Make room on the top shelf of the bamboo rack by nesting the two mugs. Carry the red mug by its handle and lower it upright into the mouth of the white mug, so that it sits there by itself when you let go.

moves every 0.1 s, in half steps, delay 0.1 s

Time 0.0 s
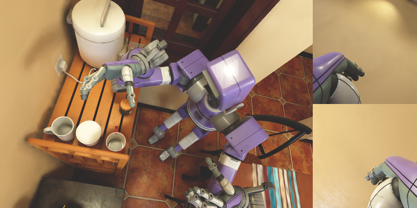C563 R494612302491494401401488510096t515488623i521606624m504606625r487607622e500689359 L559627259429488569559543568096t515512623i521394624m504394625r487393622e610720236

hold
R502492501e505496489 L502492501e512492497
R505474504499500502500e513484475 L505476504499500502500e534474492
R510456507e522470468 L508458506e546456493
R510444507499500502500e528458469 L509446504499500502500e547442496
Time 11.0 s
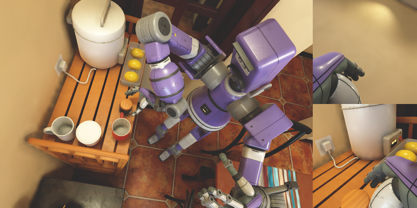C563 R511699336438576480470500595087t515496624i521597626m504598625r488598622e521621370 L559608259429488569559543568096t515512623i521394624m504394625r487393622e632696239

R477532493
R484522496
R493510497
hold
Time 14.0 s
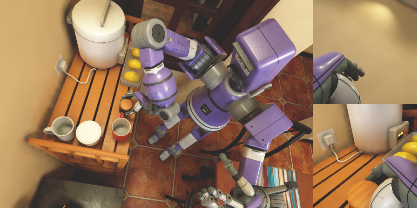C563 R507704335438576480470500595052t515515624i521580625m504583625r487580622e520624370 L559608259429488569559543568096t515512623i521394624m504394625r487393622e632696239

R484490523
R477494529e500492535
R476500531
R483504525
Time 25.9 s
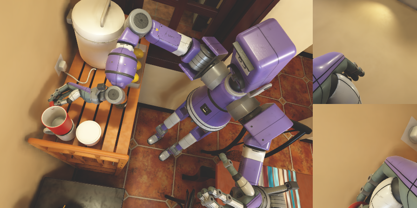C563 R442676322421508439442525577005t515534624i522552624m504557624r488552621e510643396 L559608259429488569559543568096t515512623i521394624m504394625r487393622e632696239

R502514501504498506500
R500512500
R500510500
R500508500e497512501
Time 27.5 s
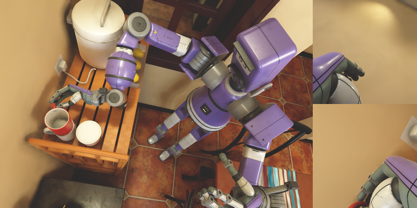C563 R442680322422506438440519578014t515530624i522557625m504561625r487556621e510646396 L559608259429488569559543568096t515512623i521394624m504394625r487393622e632696239

Rt500498500r500509500
Ri499504500
R502500501i499502501m500501501r500503500
R513498510
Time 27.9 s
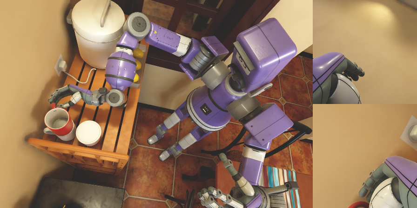C563 R442680322422507438440519578022t515528624i521565625m504565625r487565621e510646396 L559608259429488569559543568096t515512623i521394624m504394625r487393622e632696239

R526496520
R539488532501502498500
R547480537502506496500
R550470536504510495500
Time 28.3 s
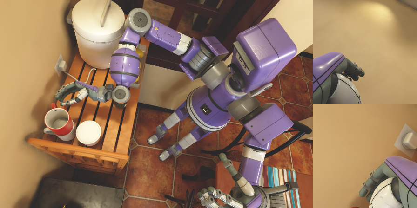C563 R450677328421508440442520579022t515528624i521565626m504565626r487566622e511645403 L559607259429488569559543568096t515512623i521394624m504394625r487393622e632696239

R548462535505512493500
R544460534505512493500
R541462530505512493500
R532468522503510493500
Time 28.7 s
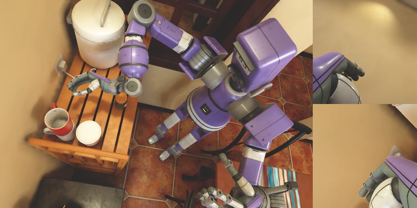C563 R460670336416514447450519584022t515528624i521565626m504565626r487566622e514641408 L559608259429488569559543568096t515512623i521394624m504394625r487393622e632696239

R522476516502508494500
R511488509
hold
R500500500
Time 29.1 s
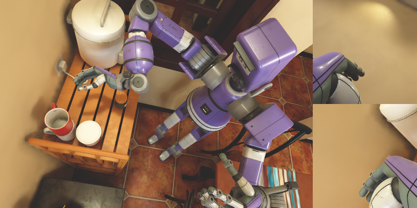C563 R463667338415517450453519586022t515528624i521565626m504565626r487566622e515640410 L559608259429488569559543568096t515512623i521394624m504394625r487393622e632696239

hold
hold
hold
hold
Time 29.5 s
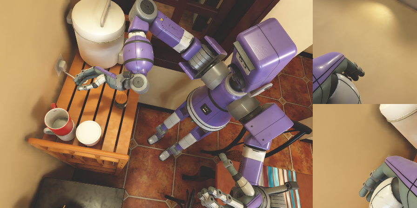C563 R463667338415517450453519586022t515528624i521565626m504565626r487566622e515640409 L559608259429488569559543568096t515512623i521394624m504394625r487393622e632696239

hold
hold
hold
hold
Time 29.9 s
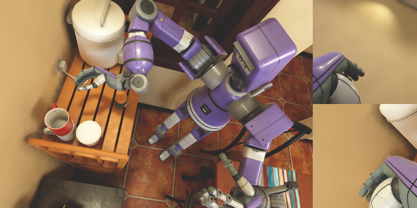C563 R463667338415517450453519586022t515528624i521565626m504565626r487566622e515640409 L559608259429488569559543568096t515512623i521394624m504394625r487393622e632696239

done
